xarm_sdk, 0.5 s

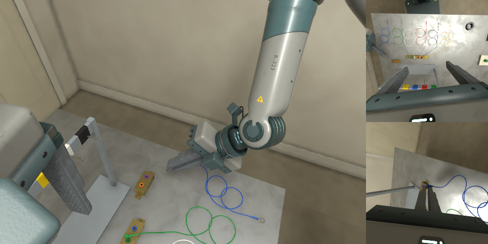R 546 -343 79, 67 -1 -74, -74 -2 -67, 7. L 594 -26 348, 0 0 -100, 0 100 0, 128. Camera 455 -2 621, 14 -67 -73, -97 -23 2
right.set_servo_cartesian([546.5, -343.1, 79.3, -137.6, -1.0, -89.4])
right.set_gripper_position(49)
left.set_servo_cartesian([593.7, -26.0, 347.6, 179.9, -0.2, 180.0])
left.set_gripper_position(850)

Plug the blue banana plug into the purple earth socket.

right.set_servo_cartesian([562.5, -328.3, 83.5, -152.3, -30.1, -51.0])
right.set_gripper_position(0)
left.set_servo_cartesian([593.3, -26.1, 347.8, 179.9, -0.1, 180.0])
